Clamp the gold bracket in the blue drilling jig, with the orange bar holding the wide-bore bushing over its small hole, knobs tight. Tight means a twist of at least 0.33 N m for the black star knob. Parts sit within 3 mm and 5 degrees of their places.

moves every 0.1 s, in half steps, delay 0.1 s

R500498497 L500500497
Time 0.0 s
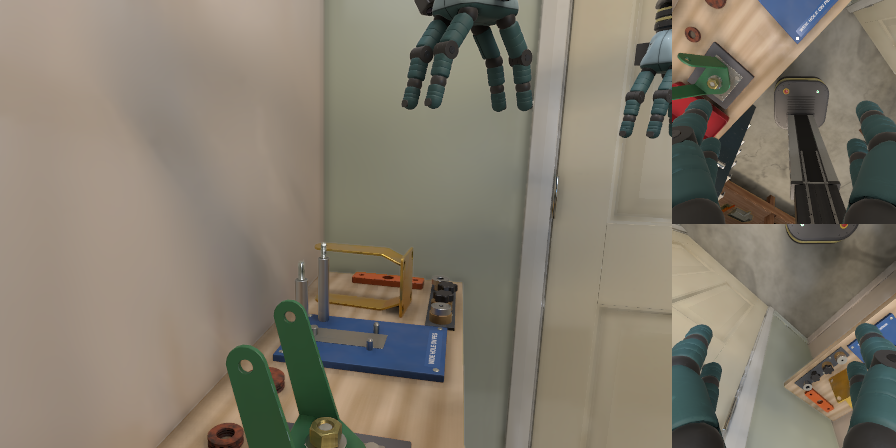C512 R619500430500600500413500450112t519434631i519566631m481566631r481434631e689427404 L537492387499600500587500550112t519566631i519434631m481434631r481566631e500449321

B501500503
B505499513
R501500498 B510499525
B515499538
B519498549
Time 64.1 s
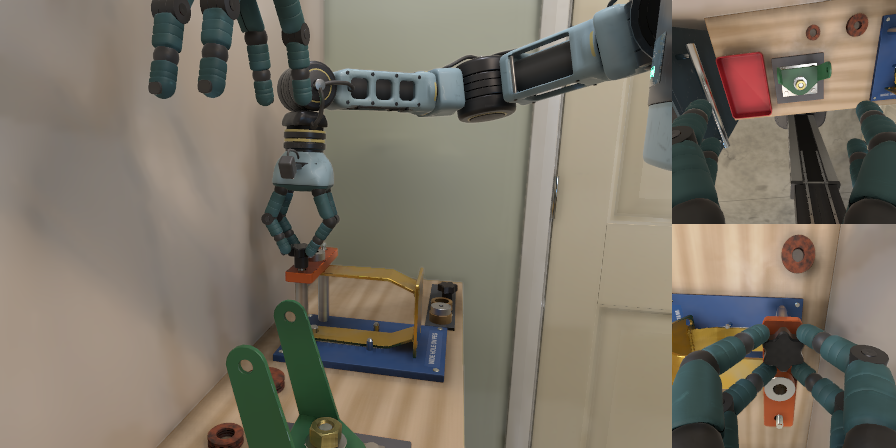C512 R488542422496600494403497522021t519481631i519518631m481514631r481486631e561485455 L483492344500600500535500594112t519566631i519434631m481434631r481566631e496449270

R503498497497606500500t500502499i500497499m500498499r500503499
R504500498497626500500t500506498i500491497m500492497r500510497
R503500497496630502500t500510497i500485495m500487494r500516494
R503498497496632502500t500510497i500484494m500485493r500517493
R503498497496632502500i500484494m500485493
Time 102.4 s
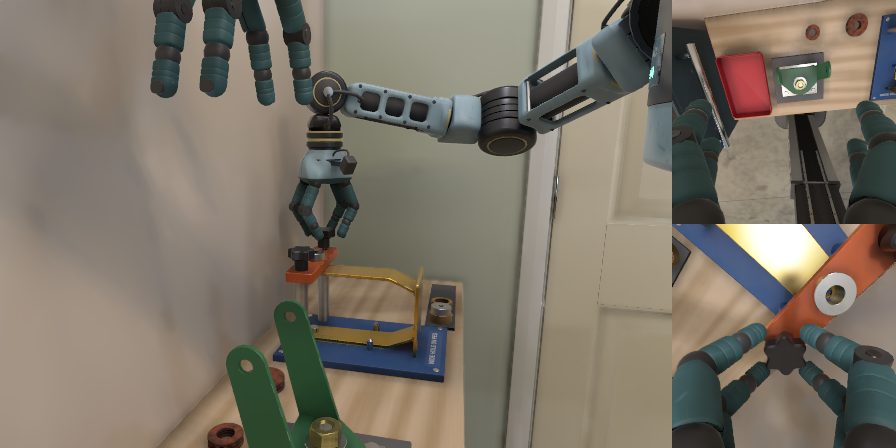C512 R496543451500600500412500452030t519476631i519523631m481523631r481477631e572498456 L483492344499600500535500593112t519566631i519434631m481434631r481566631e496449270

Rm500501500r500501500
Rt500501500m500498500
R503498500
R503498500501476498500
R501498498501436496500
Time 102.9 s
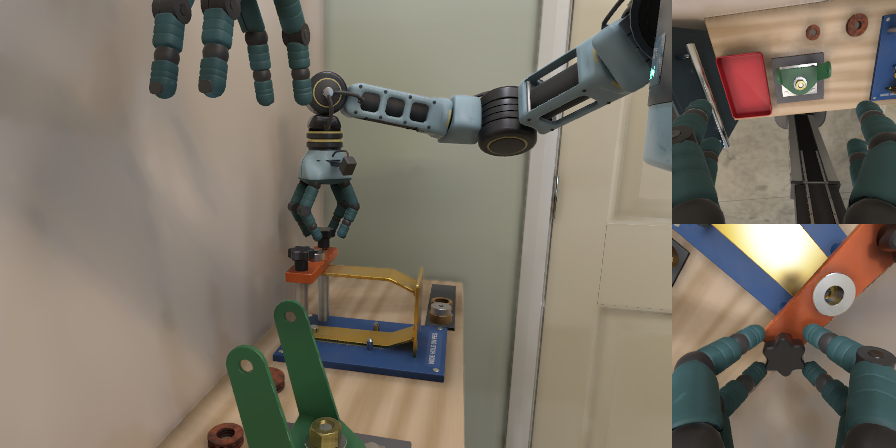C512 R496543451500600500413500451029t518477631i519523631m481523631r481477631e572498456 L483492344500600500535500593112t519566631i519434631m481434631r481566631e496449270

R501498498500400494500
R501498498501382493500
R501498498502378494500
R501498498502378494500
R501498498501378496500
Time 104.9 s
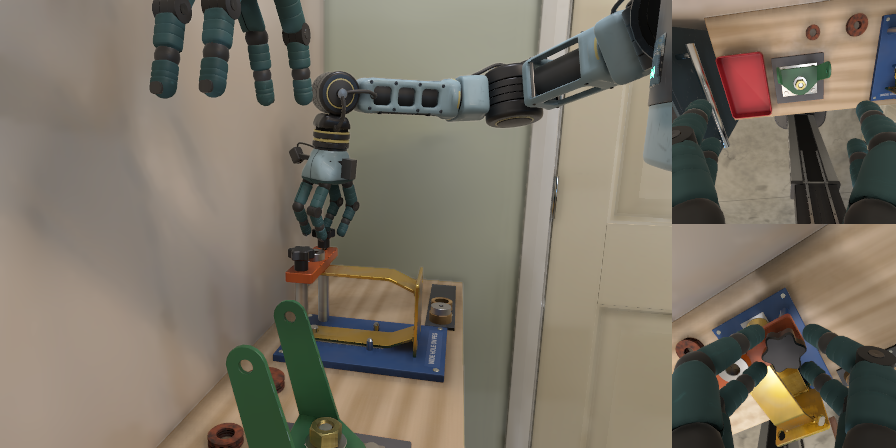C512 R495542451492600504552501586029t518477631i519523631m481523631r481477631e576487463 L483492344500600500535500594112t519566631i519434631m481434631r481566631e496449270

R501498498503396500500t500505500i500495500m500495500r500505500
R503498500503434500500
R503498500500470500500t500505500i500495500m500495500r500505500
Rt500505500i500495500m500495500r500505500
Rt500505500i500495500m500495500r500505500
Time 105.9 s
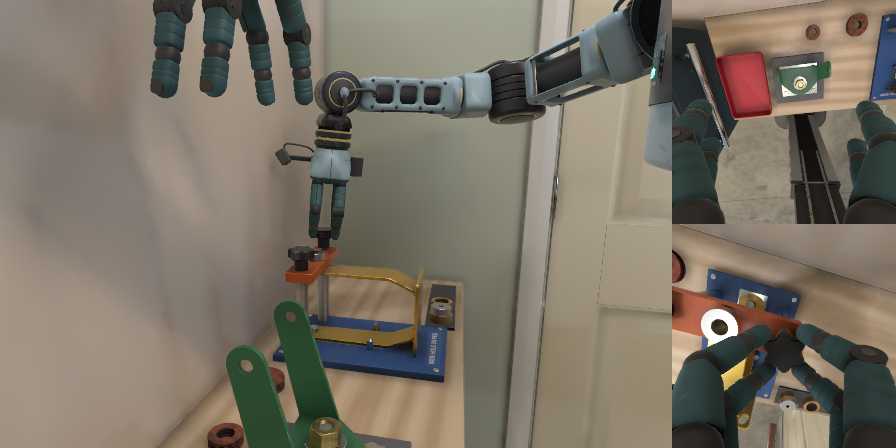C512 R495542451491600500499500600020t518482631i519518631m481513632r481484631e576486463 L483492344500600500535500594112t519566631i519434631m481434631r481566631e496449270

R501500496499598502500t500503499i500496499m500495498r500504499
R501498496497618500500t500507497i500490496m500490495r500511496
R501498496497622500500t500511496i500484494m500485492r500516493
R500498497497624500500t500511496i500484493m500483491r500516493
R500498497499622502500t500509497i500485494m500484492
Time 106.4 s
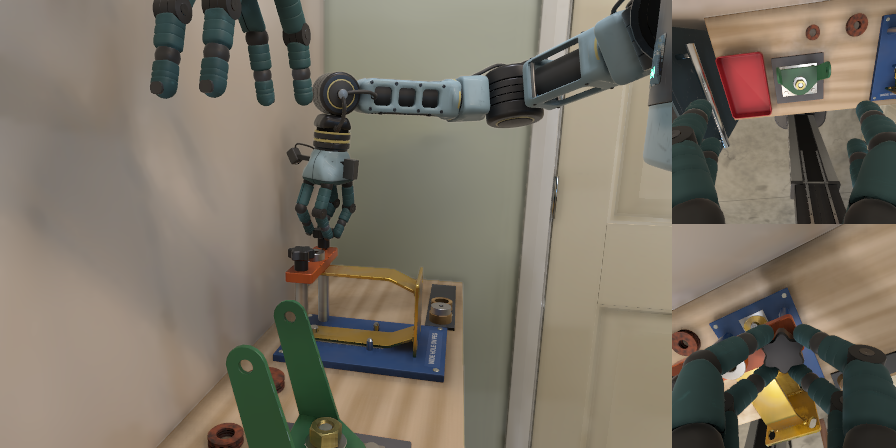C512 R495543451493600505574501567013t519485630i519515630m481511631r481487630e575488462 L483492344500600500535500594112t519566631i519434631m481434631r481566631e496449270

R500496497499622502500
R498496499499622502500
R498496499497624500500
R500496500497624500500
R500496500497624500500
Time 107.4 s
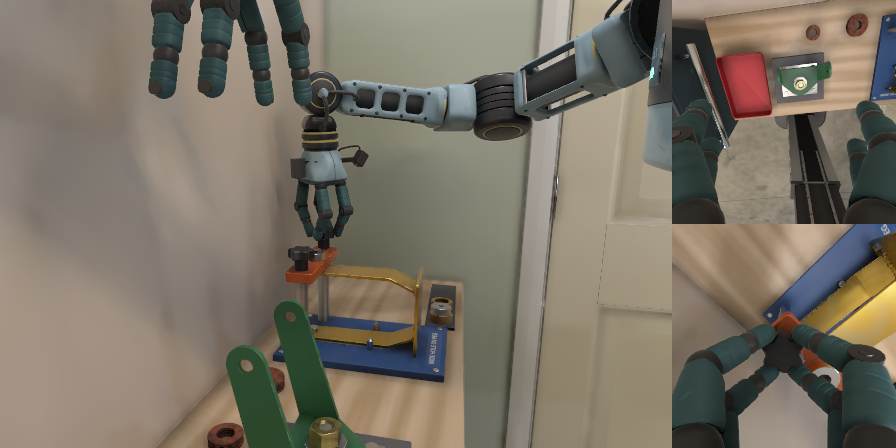C512 R495543451504600503539501408012t519486630i519514630m481510631r481488630e569492458 L483492344500600500535500594112t519566631i519434631m481434631r481566631e496449270

R504498501497624500500
R504498501497624500500
R504496501497622503500
R506496500497622503500t500504499i500493498m500492497r500507498
R506498500497622503500t500499500i500499500m500501500r500499500
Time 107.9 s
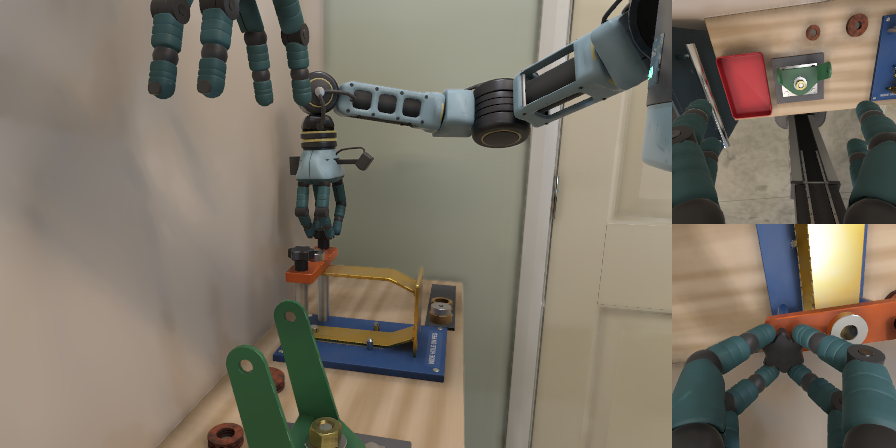C512 R495543451503600497447499415013t519486630i519515630m481511631r481488630e570495457 L483492344500600500535500594112t519566631i519434631m481434631r481566631e496449270

R506498500497600500500t500498500i500502500m500502500r500498500
R504498498497560500500t500496500i500504500m500504500r500496500
Rt500493501i500506500m500510500r500492500
R503498497500506500500t499493501i500507500m500511499r500490500
Rt499497501i500507500m500510499r500491501
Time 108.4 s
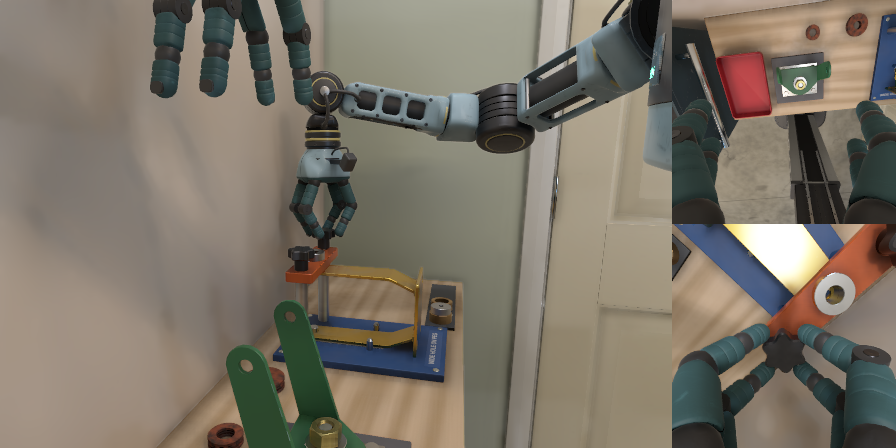C512 R495543451501600494415498447026t519479631i519521631m481520631r481480630e571497456 L483492344500600500535500593112t519566631i519434631m481434631r481566631e496449270

Rt499499500i500502500m500504499r500495500
Rm500500501r500499500
R501498498500476500500m500498500r500501500
R501498498502436501500i500499500
R503498497503400500500m500499500
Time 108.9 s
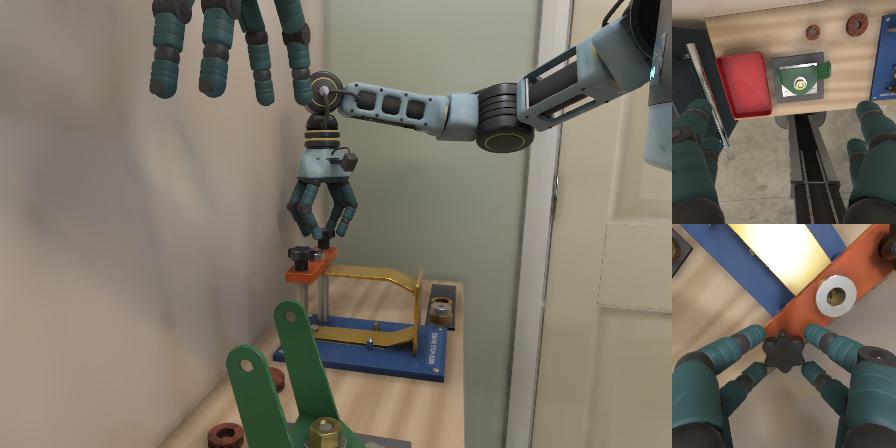C512 R495542451502600495424498435029t518478631i519523631m481523631r481477631e570496456 L483492344500600500535500594112t519566631i519434631m481434631r481566631e496449270

R503500497503382500500
R503498497503376500500
R501498498503376500500
R501498498503376500500
R503498497504376498500
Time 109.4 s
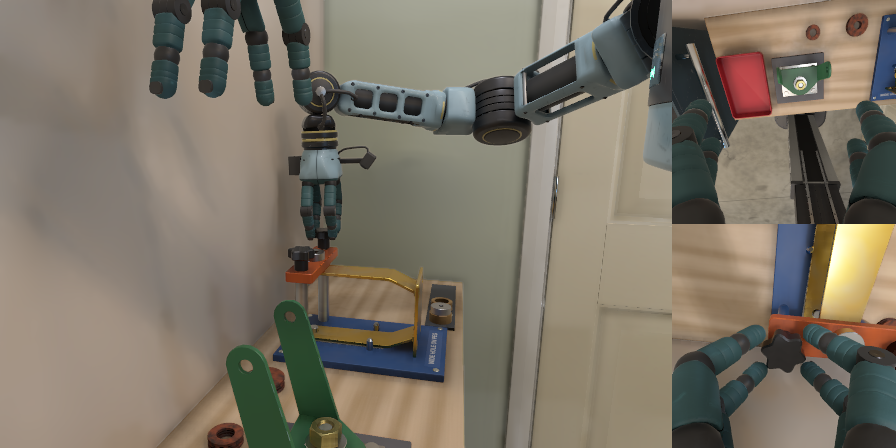C512 R495543451505600501507500400029t518478631i519523631m481523631r481477631e569493457 L483492344500600500535500594112t519566631i519434631m481434631r481566631e496449270

R503498497503376500500
R503498497503376500500
R503498497503376500500
R503498497504376501500
R504498498504376501500
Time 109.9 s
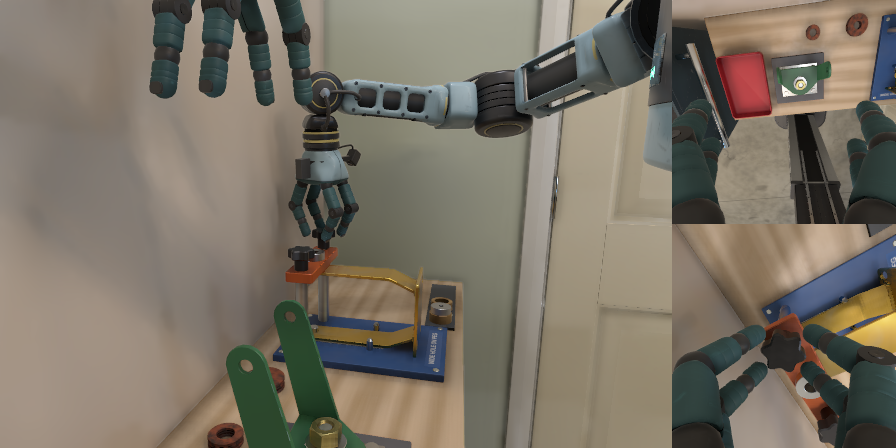C512 R495542451501600506586502449029t518478631i519523631m481523631r481477631e570490459 L483492344500600500535500594112t519566631i519434631m481434631r481566631e496449270

R504500498503376500500
R503500500504376498500
R503498500503376500500
R503498500503376500500
R504498498503378500500
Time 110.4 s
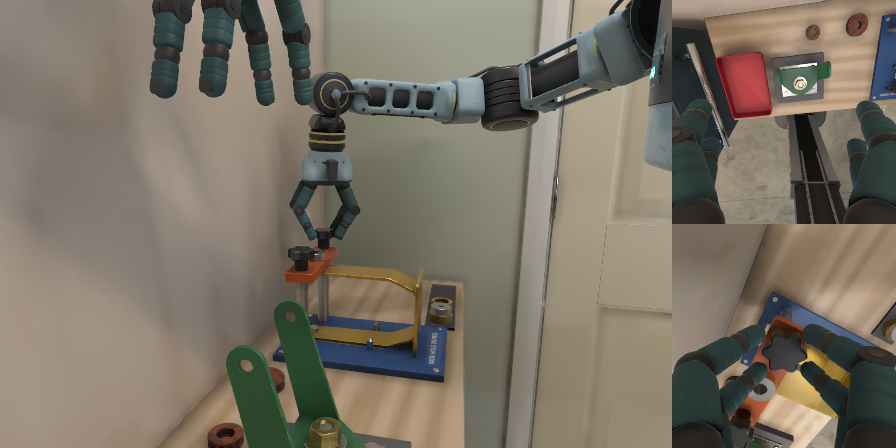C512 R495543451495600507591502542029t518478631i519523631m481523631r481477631e574488461 L483492344500600500535500594112t519566631i519434631m481434631r481566631e496449270

R501498498503378500500
R503498500503376500500
R503498500503376500500
R503498500503376500500
R503498500503398500500t500504500i500496500m500495500r500504500
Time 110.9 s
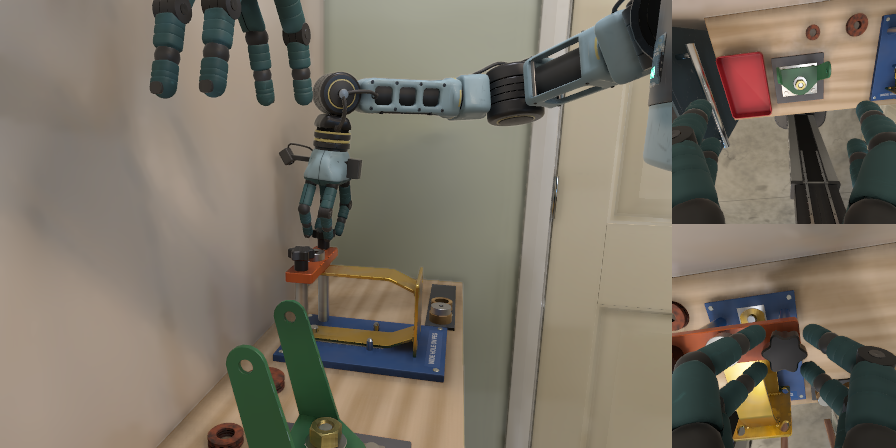C512 R495542451491600502518500598029t518478631i519523631m481523631r481477631e576486463 L483492344500600500535500594112t519566631i519434631m481434631r481566631e496449270

R503498500503434500500
R501500498500468500500t500504500i500496500m500495500r500504500
R501500498500490500500t500504500i500496500m500495500r500504500
Rt500504500i500496500m500495500r500504500
Rt500504500i500496500m500495500r500504500
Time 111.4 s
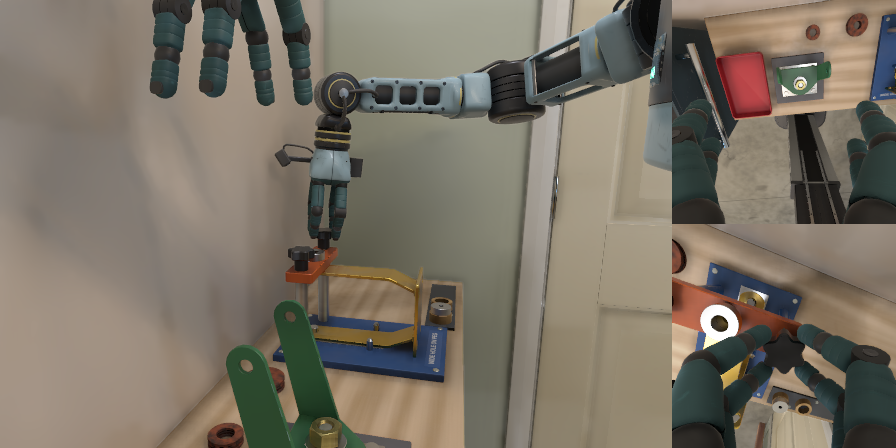C512 R495543451491600500488499599017t518484631i519517631m481516631r481483631e576486463 L483492344500600500535500594112t519566631i519434631m481434631r481566631e496449270

Rt500504500i500496500m500494499r500504500
Rt500505500i500501500m500494499r500499500
R501498498500522500500t500505500m500493499
R501498498499564502500t500506500
R503500497497602500500t500504499i500495499m500494498r500505499
R501500496497620500500t500507496i500489497m500488495r500512496
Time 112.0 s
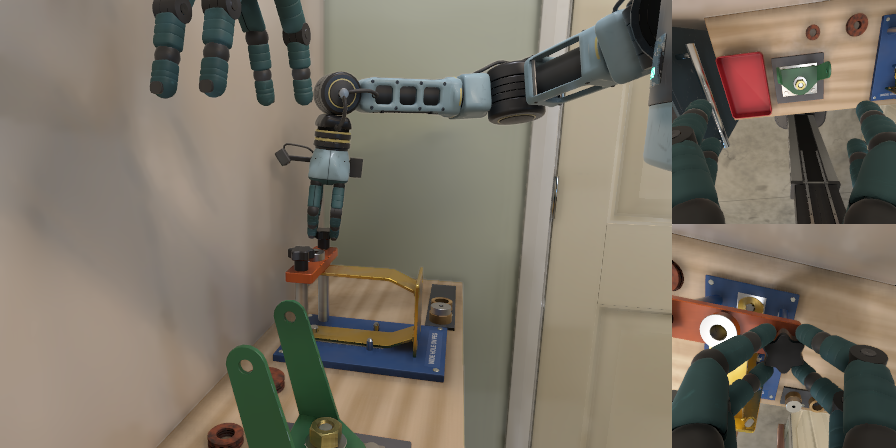C512 R495542451491600502520500598014t519486632i519517631m481514632r481483631e576486463 L483492344500600500535500594112t519566631i519434631m481434631r481566631e496449270

R500500497497624500500t500511494i500483494m500482491r500517493
R500498497499624502500m500482491r500515494
R501498498499626502500m500483492
R500498497497626503500
R500498497496626502500r500513495
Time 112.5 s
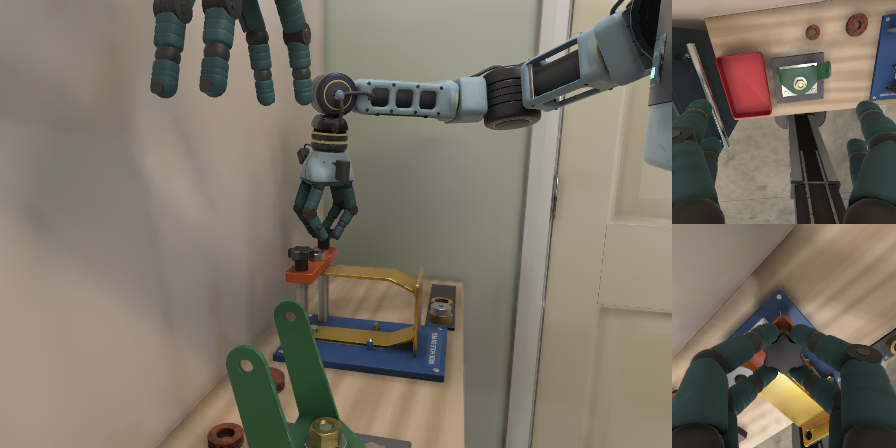C512 R495543451495600507592502539008t520488630i519513630m481512631r481487630e574489461 L483492344500600500535500594112t519566631i519434631m481434631r481566631e496449270

R500498497496624502500
R501498498497624500500
R501498498497624500500
R500498500497626500500
R500498500497626500500
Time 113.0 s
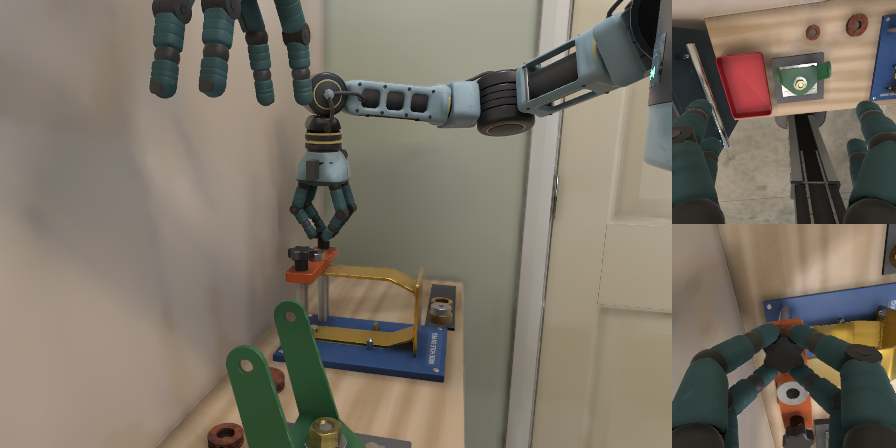C512 R495543451502600506584502447008t520489630i519513630m481512631r481487630e570491459 L483492344500600500535500594112t519566631i519434631m481434631r481566631e496449270

R500498500499626502500
R501498498499626502500
R501498498497626500500
R503498500496626502500
R503498500496626502500
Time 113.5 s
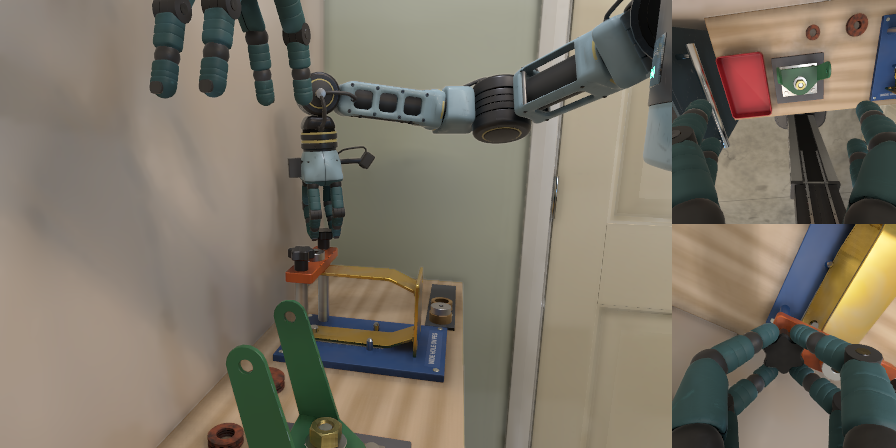C512 R495543451505600500503500400008t520489630i519513630m481512631r481487630e569493457 L483492344500600500535500594112t519566631i519434631m481434631r481566631e496449270

R503498500499626502500
R503498500497624500500t499504499i500493498m500492497r500507498
R503498500497624500500t500499500i500500499m500501500r500499500
R503498500499602502500t500498500i500502500m500502500r500498500
R501498498499560502500t500496500i500504500m500504500r500496500
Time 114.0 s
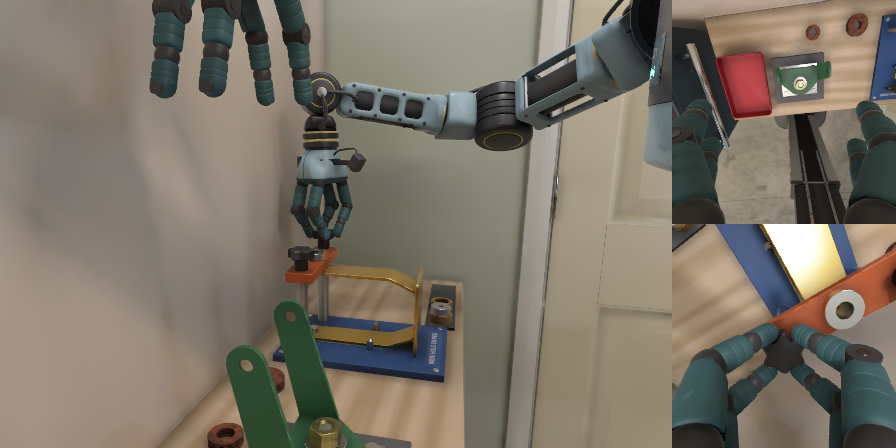C512 R495543451502600495421499439011t520487630i519514630m481514631r481486630e570496456 L483492344500600500535500594112t519566631i519434631m481434631r481566631e496449270

R501498498499524502500t499491500i500508500m500509499r500491500
Rt499490500i500510500m500510499r500490500
Ri500509500m500507499r500491500
Rt499498500i500502500m500502500r500498500
R504498498503478500500
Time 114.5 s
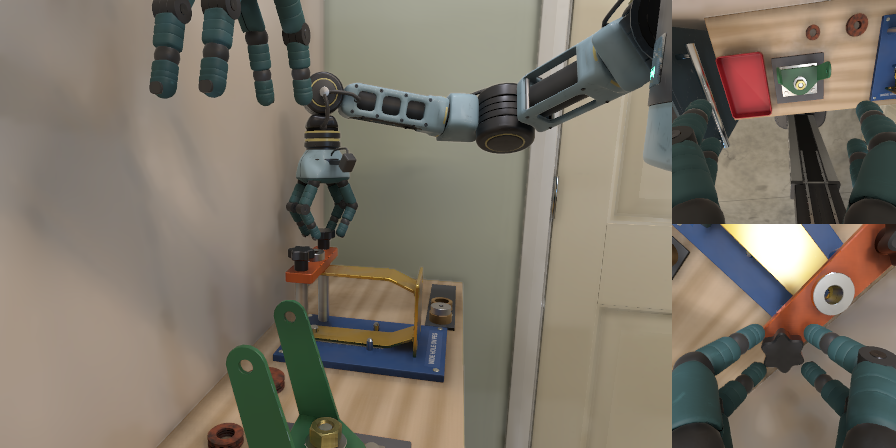C512 R495543451501600494415498448032t519477630i519525631m481524630r481475631e571497456 L483492344500600500535500594112t519566631i519434631m481434631r481566631e496449270

R503498497503436500500t500501501
R503498497503400500500r500502501
R501500498503382500500
R501498498503378500500
R503498497503378500500
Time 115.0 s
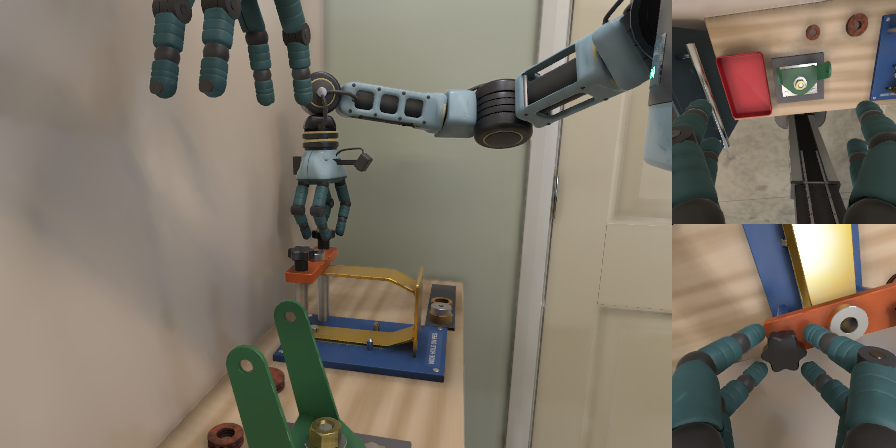C512 R495543451504600498468500405029t519478631i519523631m481523631r481478631e569494457 L483492344500600500535500594112t519566631i519434631m481434631r481566631e496449270

R503498497504376498500
R503498497504376498500
R503498497503376500500
R503498497503376500500
R503500497503376500500
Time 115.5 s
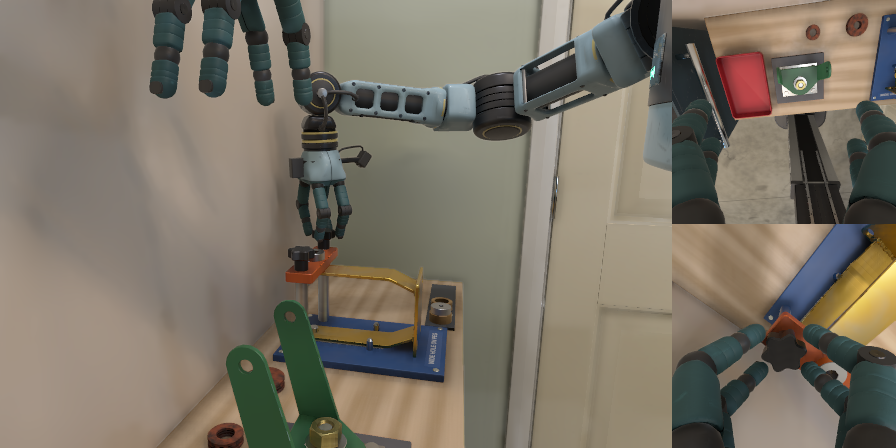C512 R495543451503600504560502420029t519478631i519523631m481523631r481478631e570491458 L483492344500600500535500594112t519566631i519434631m481434631r481566631e496449270

R504498498503376500500
R504498498503378500500
R504498498503378500500
R503498500503378500500
R503498500503376500500
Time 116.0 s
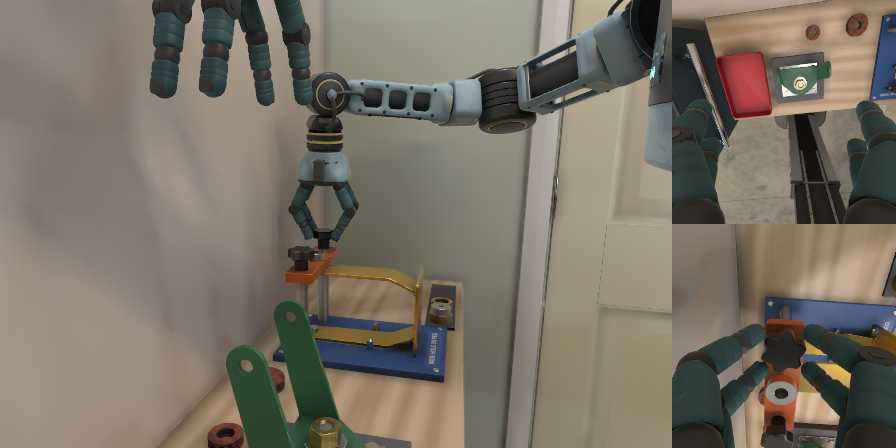C512 R495543451498600507600502503029t519478631i519523631m481523631r481478631e572489460 L483492344500600500535500594112t519566631i519434631m481434631r481566631e496449270

R501498498503376500500
R503500500503378500500
R503498500503378500500
R503498500503378500500
R503498500503376500500
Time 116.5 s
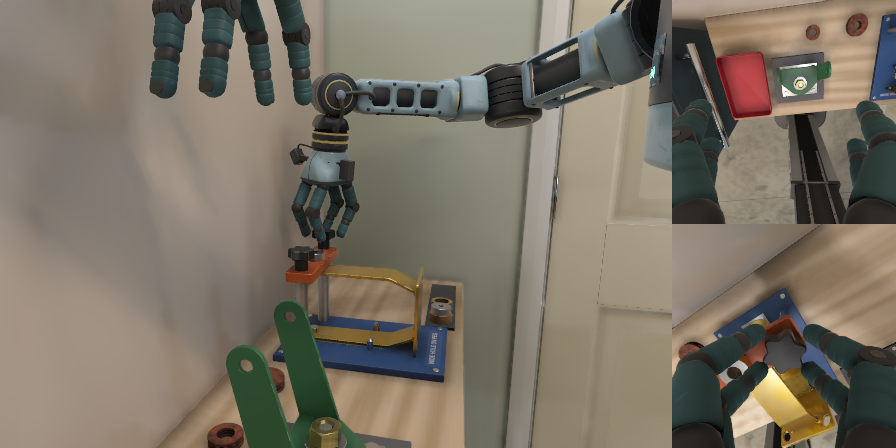C512 R495543451492600504555501583029t519478631i519523631m481523631r481478631e575487462 L483492344500600500535500594112t519566631i519434631m481434631r481566631e496449270

R503498500504376501500
R503498500503398500500t500506500i500496501m500496501r500506500
R503500500503434500500
R501500498500470500500t500506499i500496500m500495500r500506499
R501498498500490500500t500506500i500495500m500494500r500506500
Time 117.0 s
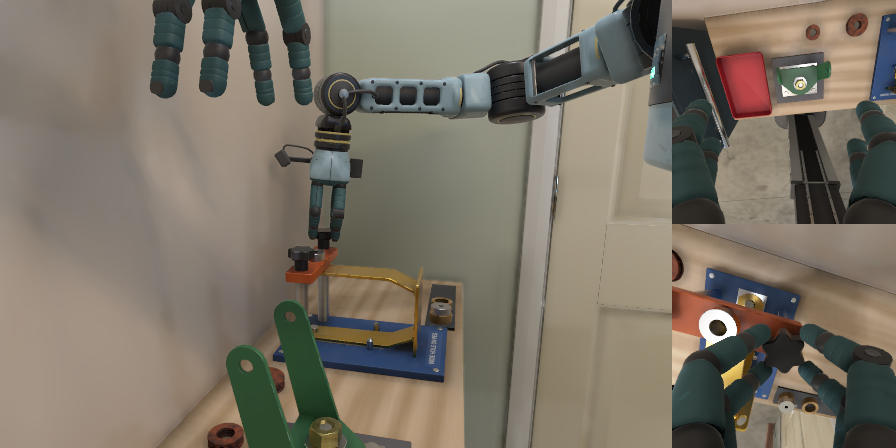C512 R495543451491600500491499600020t519483631i519520631m481519631r481483631e576486463 L483492344500600500535500594112t519566631i519434631m481434631r481566631e496449270

R501498498t500505500i500495500m500494500r500506500
Rt500499500i500495500m500494500r500506500
Ri500499500m500493499r500501499
Rm500493499r500500499
R501500498499522502500m500493499
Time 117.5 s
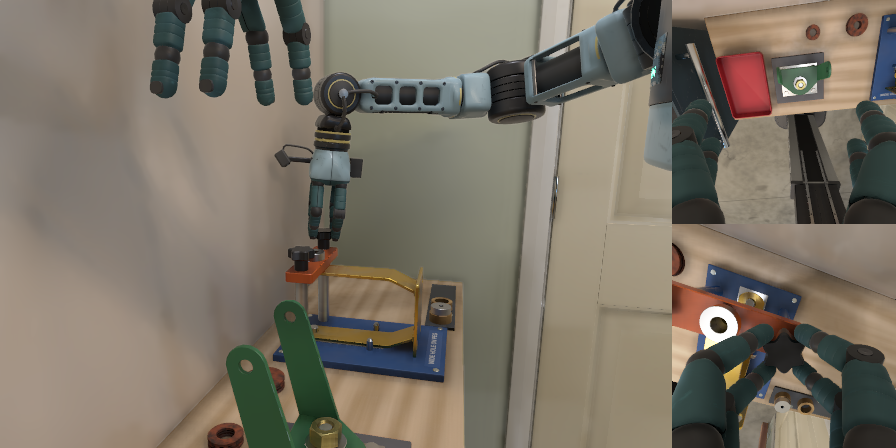C512 R495543451491600500490499600016t519484631i519516631m481514632r481484632e576486463 L483492344500600500535500594112t519566631i519434631m481434631r481566631e496449270

R503500497499564502500t500503499i500496499m500495498r500507498
R501498496497600500500t500508497i500489496m500490495r500513495
R501498496497618500500t500512496i500484494m500485493r500518493
R500498497497624500500t500511496i500483493m500483493r500518493
R500498497499624502500m500484493r500517493
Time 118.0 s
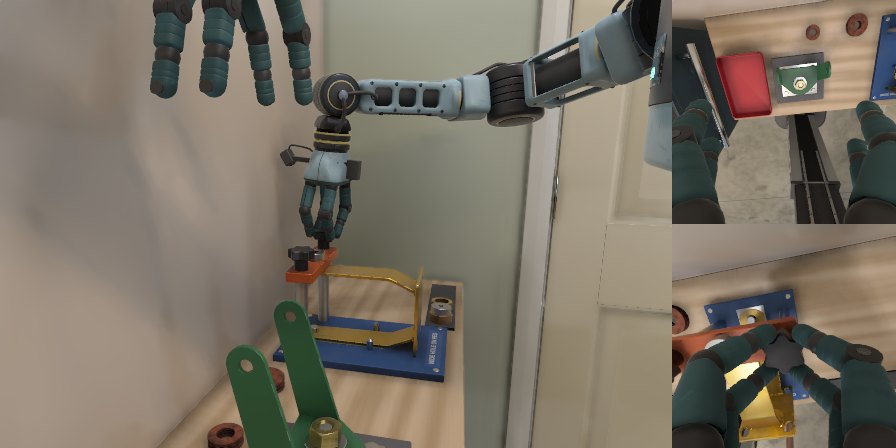C512 R495543451492600504556501583010t519487630i519514631m481512631r481487631e575487462 L483492344500600500535500594112t519566631i519434631m481434631r481566631e496449270

R500498497499624502500t499508497
R500498497497624503500
R501498498496626502500
R501498498496626502500
R501498498497624500500
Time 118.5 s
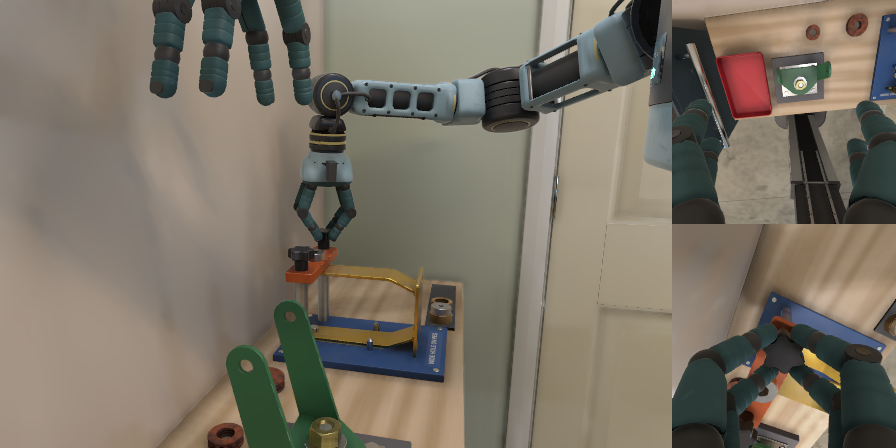C512 R495543451497600507600503500010t519487630i519513631m481512631r481487631e572490460 L483492344500600500535500594112t519566631i519434631m481434631r481566631e496449270

R501498498497624500500
R500498500497624500500
R500498500497626500500
R500498500497626500500
R503498500499624502500
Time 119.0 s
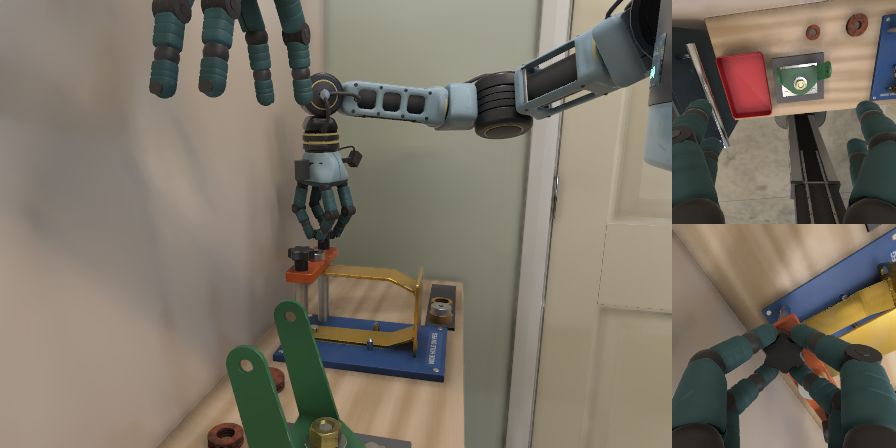C512 R495543451504600504557501418010t519487630i519513631m481512631r481487631e569492458 L483492344500600500535500594112t519566631i519434631m481434631r481566631e496449270

R503498500499624502500
R503498500497624503500
R503498500496626502500
R503498500496626502500
R503498500497624500500t500504499i500492497m500491497r500508497
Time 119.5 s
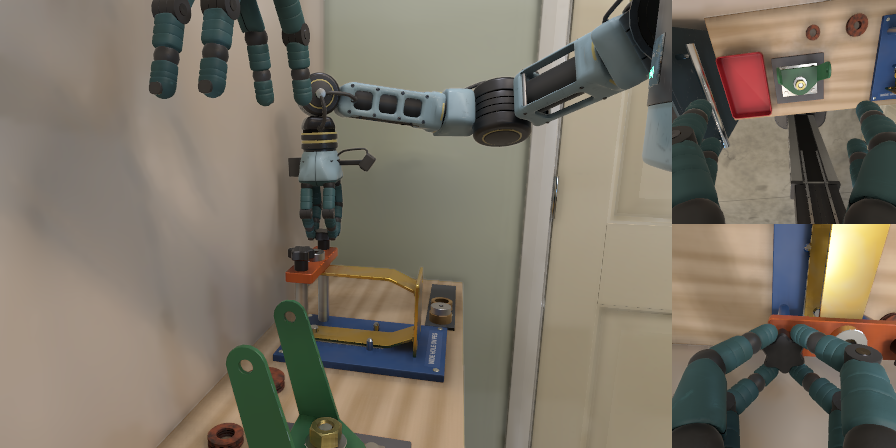C512 R495543451504600498464500407009t519488630i519513631m481512631r481487631e569495457 L483492344500600500535500594112t519566631i519434631m481434631r481566631e496449270

R503498500497624500500t500499500i500499500m500499500r500499500
R504498498499600502500t500498500i500502500m500502500r500498500
R504498498499560502500t500496500i500504500m500504500r500496500
Rt499492500i500508499m500510499r500491499
Rt499490501i500509500m500511499r500490500
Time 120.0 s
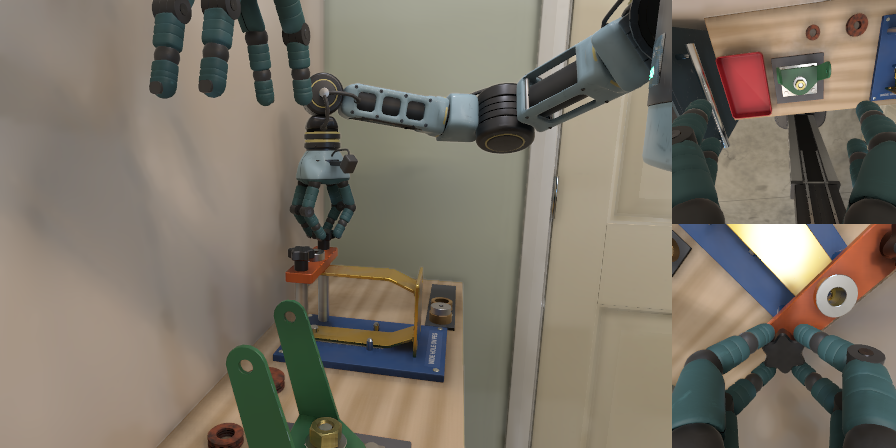C512 R495543451501600495415498447019t519483630i519518631m481517632r481482631e571497456 L483492344500600500535500594112t519566631i519434631m481434631r481566631e496449270

Rt499495501i500508500r500492500
Ri500503501m500503500r500497500
R501498498502476501500i500499500m500499500r500501500
R501498498503434500500
R501498498503396500500
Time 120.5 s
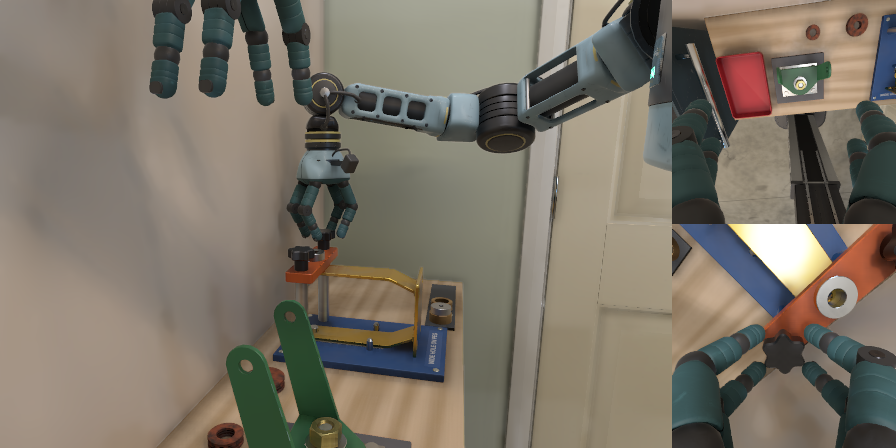C512 R495543451502600495424498435029t518477631i519523631m481523631r481477631e571496457 L483492344500600500535500594112t519566631i519434631m481434631r481566631e496449270

R501498498503376500500
R500498497503370500500
R501498496504368498500
R503498497504368498500
R503498497504368498500
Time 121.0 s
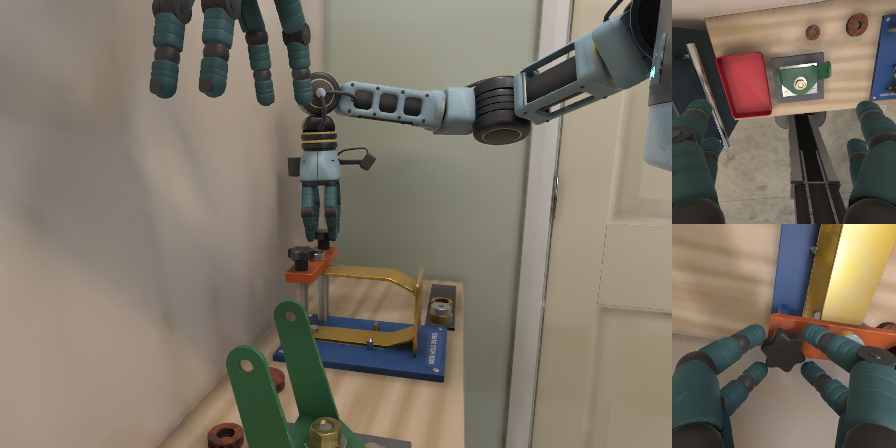C512 R495543451504600502513501401029t518477631i519523631m481523631r481477631e569493457 L483492344500600500535500594112t519566631i519434631m481434631r481566631e496449270

R504498498503370500500
R503500497503370500500
R503500497503370500500
R501498498503368500500
R503498500503370500500
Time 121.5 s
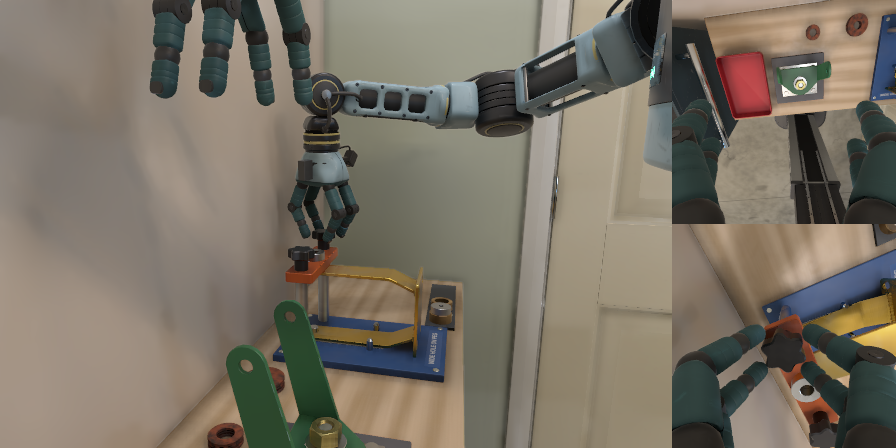C512 R495543451500600507591502459029t518477631i519523631m481523631r481477631e571490459 L483492344500600500535500594112t519566631i519434631m481434631r481566631e496449270

R504498498503370500500
R504498498503370500500
R504498498503370500500
R503498500503370500500
R503498500504370501500
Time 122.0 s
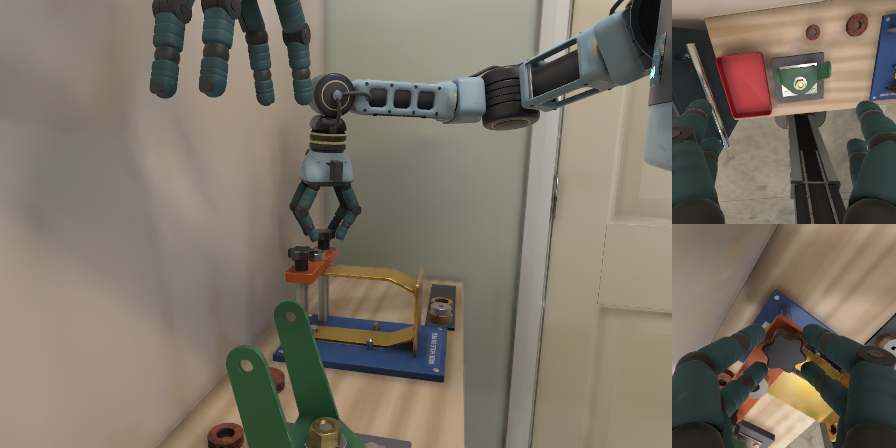C512 R495543451494600506583502556029t518477631i519523631m481523631r481477631e574488462 L483492344500600500535500594112t519566631i519434631m481434631r481566631e496449270

R503498500504368501500
R503498500503368500500
R503498500503370500500
R503500500504370498500
R502500501504370498500
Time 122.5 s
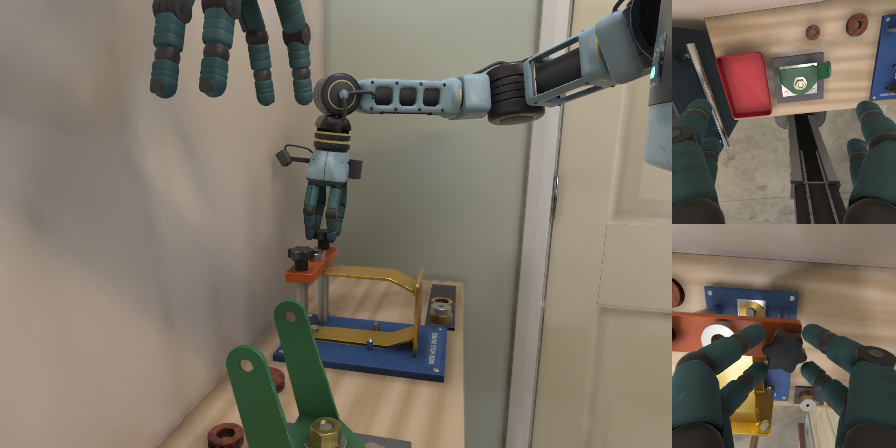C512 R495543451491600500496499600029t518477631i519523631m481523631r481477631e576486463 L483492344500600500535500594112t519566631i519434631m481434631r481566631e496449270

R500498500503368500500
R501498498503368500500
R501498498503368500500
R501498498503392500500t500505500i500496500m500495500r500505500
R501498498503432500500
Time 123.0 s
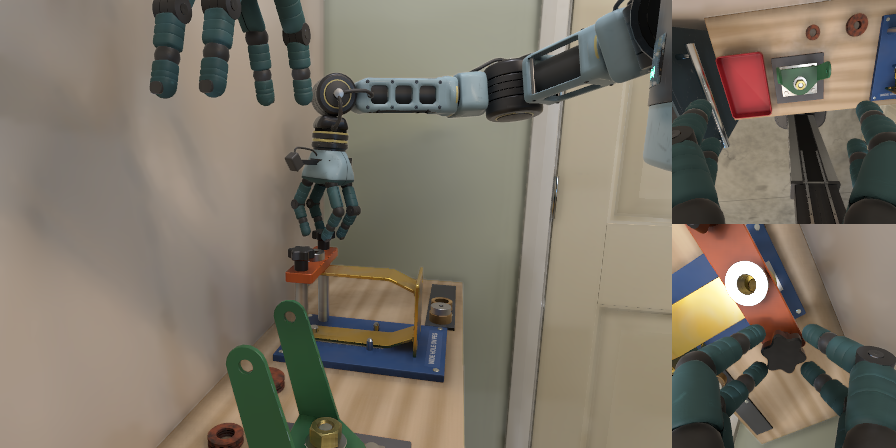C512 R495543451494600495414498552027t518479631i519522631m481522631r481478631e575485463 L483492344500600500535500594112t519566631i519434631m481434631r481566631e496449270

R501498498500468500500t500505500i500496500r500505500
Rt500505500i500496500m500495500r500505500
Rt500505500i500496500r500505500
Rt500506500i500496500m500495500r500501500
Rt500506499i500496500m500495500
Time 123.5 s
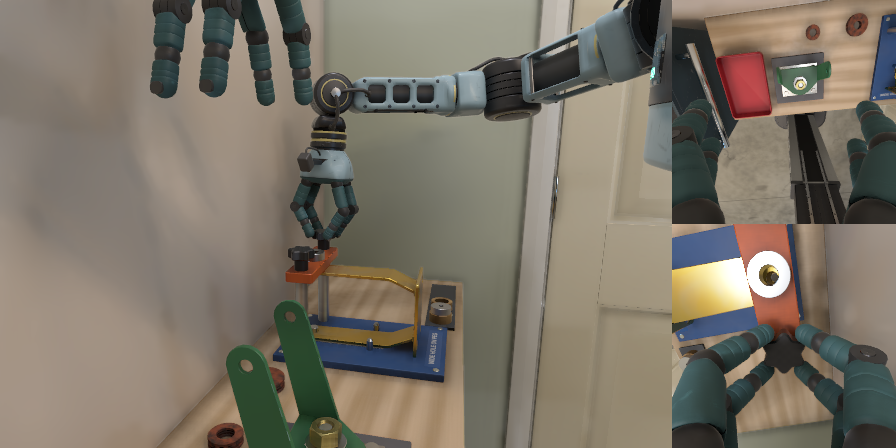C512 R495543451495600494408498539015t518485632i519516631m481516631r481484632e574485463 L483492344500600500535500594112t519566631i519434631m481434631r481566631e496449270

Rt500507499i500501500m500494500r500499500
R501500498t500507499m500494499
Rt500507499m500493499
Rt500508499m500492499
hold
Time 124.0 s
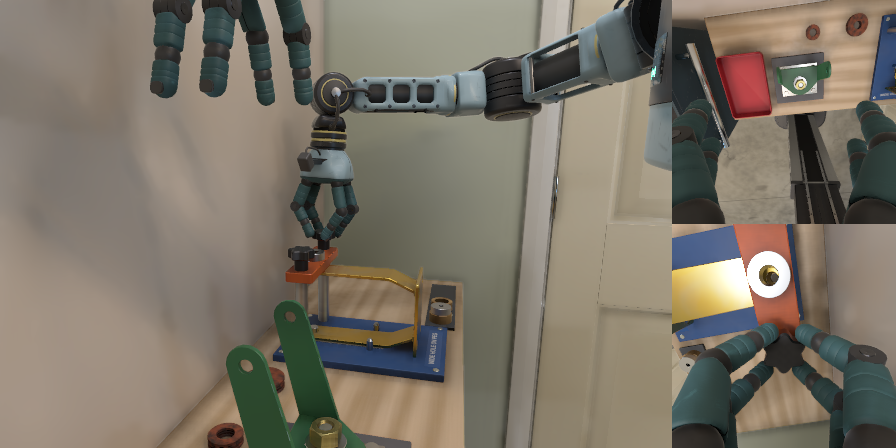C512 R495543451495600494408498539012t519489633i519517631m481515633r481483632e574485463 L483492344500600500535500594112t519566631i519434631m481434631r481566631e496449270

R500502497m500491498
Rt499507498m500490498
hold
Ri500499500m500494498r500502499
R501502498500506500500t499510496i500493498m500488495r500509497
R501502498500544500500t499514493i500487495m500482491r500515494
R503502497499586502500t499516492i500484494m500478490r500517493
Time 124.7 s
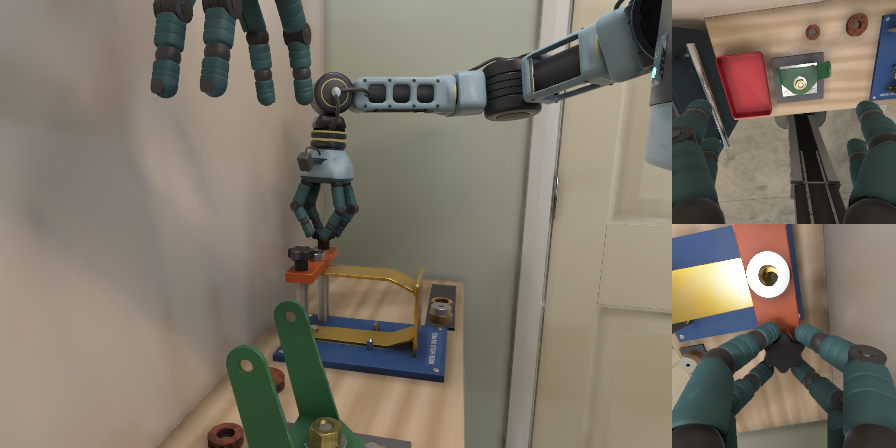C512 R495543451495600494409498542008t520490633i519515630m481514633r481485631e574485463 L483492344500600500535500593112t519566631i519434631m481434631r481566631e496449270

R503502497497614500500
R501500496496624502500
R501500496496626502500
R501500496496628502500
R501500496496628502500
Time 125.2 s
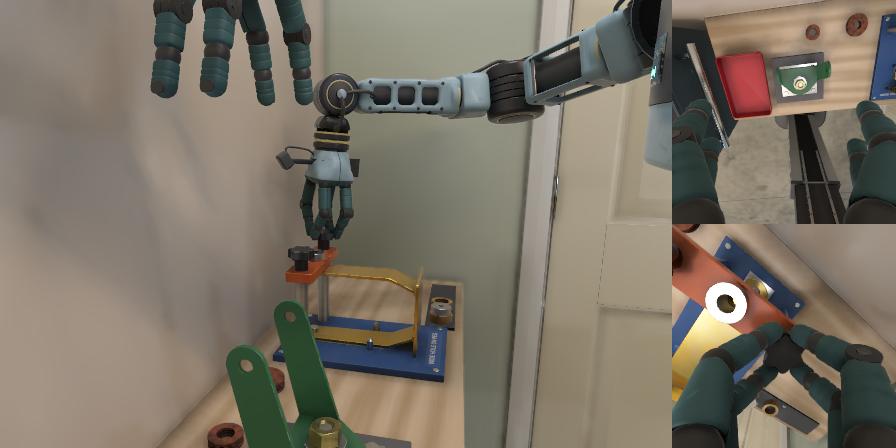C512 R495543451491600499474498597005t520492632i519513630m481513632r481487630e576486463 L483492344500600500535500593112t519566631i519434631m481434631r481566631e496449270

R501500496496628502500
R501500496496626502500
R500500497496626502500
R500500497497626503500
R500500497499626502500
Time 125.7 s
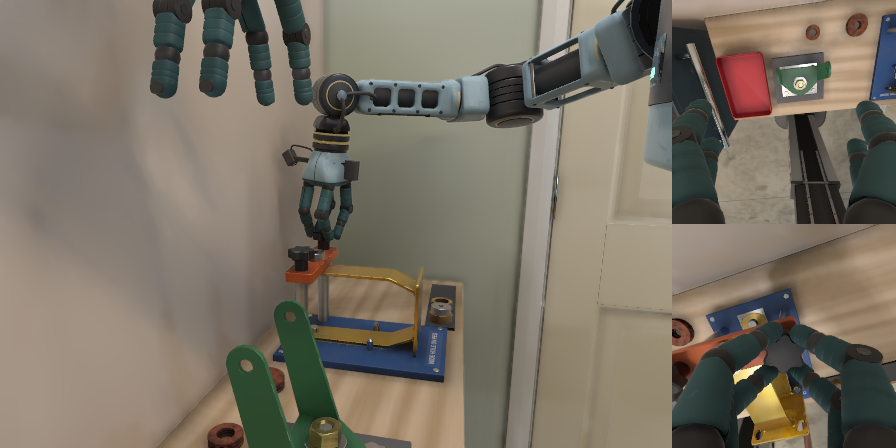C512 R495543451493600505566501575005t520492632i519513630m481513632r481487630e574488462 L483492344500600500535500594112t519566631i519434631m481434631r481566631e496449270

R500500497499626502500
R500500497496628502500
R500500497497628503500
R500500497497628503500
R500500497499626502500
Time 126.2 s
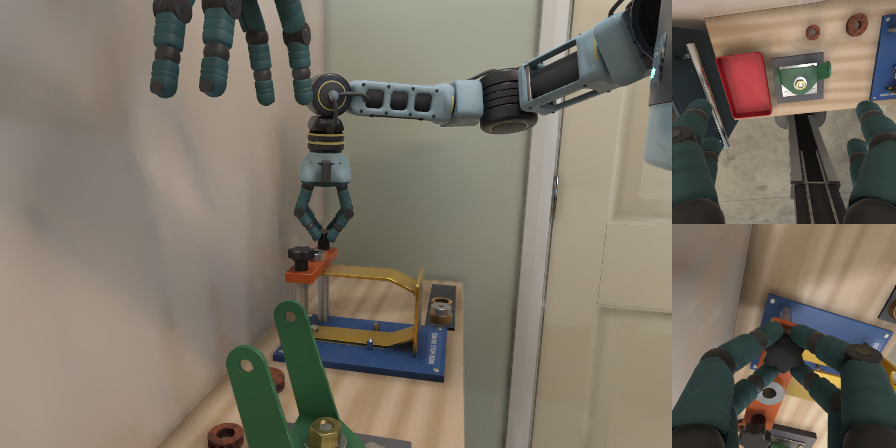C512 R495543451499600507599502487005t520492632i519513630m481513632r481487630e571490459 L483492344500600500535500594112t519566631i519434631m481434631r481566631e496449270

R500500497497626500500
R500500497497626500500
R500500497496628502500
R500500497497628503500
R500500497499620502500
